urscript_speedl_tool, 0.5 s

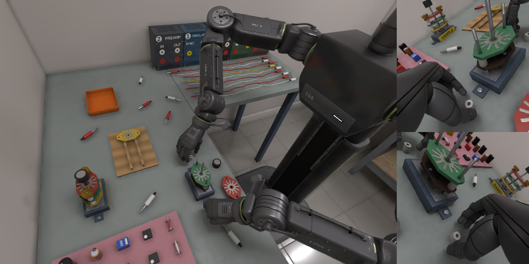R 30 590 429, 1 100 -2, -64 -1 -76, 36, tips 13 14 105, 18 62 106, 3 62 105, -11 59 103, -24 61 92. L 103 591 244, 0 95 32, 100 0 -1, 14, tips 12 -20 105, 12 -58 105, 6 -36 58, -8 -35 52, -18 -34 46. Base. Camera 619, 7 73 68, 100 -9 0

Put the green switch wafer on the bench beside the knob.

speedl(in_tool([0.023, 0.015, -0.161, 0.00, 0.00, 0.04]), a=5) # right
rq_move(37) # right
set_thumb([0.000, -0.018, 0.001]) # right
set_index([0.000, 0.021, 0.001]) # right
set_middle([0.000, 0.022, 0.000]) # right
set_ring([0.000, 0.028, -0.001]) # right
set_little([0.001, 0.022, -0.005]) # right
speedl(in_tool([0.027, 0.036, -0.161, 0.00, -0.04, 0.00]), a=5) # left
rq_move(207) # left
set_thumb([0.000, 0.000, 0.000]) # left
set_index([0.000, 0.000, 0.000]) # left
set_middle([0.000, 0.000, 0.005]) # left
set_ring([0.000, 0.001, 0.006]) # left
set_little([0.002, 0.002, 0.008]) # left
set_base([0.000, 0.000, 0.000])
